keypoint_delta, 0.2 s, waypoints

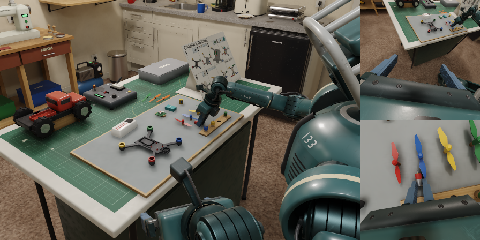R 97 646 1145, -29 93 22, 62 0 79, 14. L 1 406 394, -27 58 76, 94 1 33, 110. Base. Camera 674, 0 48 87, 100 -1 0

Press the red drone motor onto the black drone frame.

R502489497510500512493500489 B500500500
